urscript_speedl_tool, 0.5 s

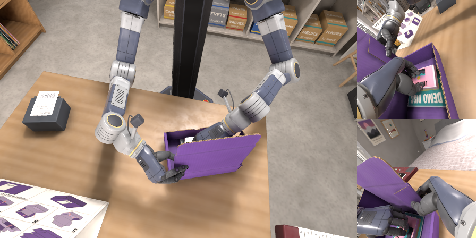R 45 566 166, 87 46 14, 16 0 -99, 2, tips 15 31 123, 21 47 124, 4 48 124, -12 49 120, -27 50 109. L 112 651 265, -12 99 -7, 89 14 44, 23, tips 19 -29 124, 21 -67 125, 4 -67 125, -13 -68 122, -27 -70 109. Base. Camera 1475, 5 86 50, 100 -5 0

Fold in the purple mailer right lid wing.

speedl(in_tool([0.000, 0.000, 0.000, 0.00, 0.00, 0.00]), a=5) # right
rq_move(236) # right
set_thumb([-0.006, -0.068, 0.024]) # right
set_index([0.005, 0.050, 0.024]) # right
set_middle([-0.003, 0.026, 0.010]) # right
set_ring([-0.001, 0.017, 0.006]) # right
set_little([0.000, 0.007, 0.001]) # right
speedl(in_tool([-0.016, 0.009, -0.004, 0.00, 0.00, 0.00]), a=5) # left
rq_move(138) # left
set_thumb([-0.009, 0.003, -0.001]) # left
set_index([0.000, 0.000, 0.000]) # left
set_middle([0.000, 0.000, 0.000]) # left
set_ring([0.000, 0.000, 0.000]) # left
set_little([0.000, 0.000, 0.000]) # left
set_base([0.000, 0.000, 0.000])
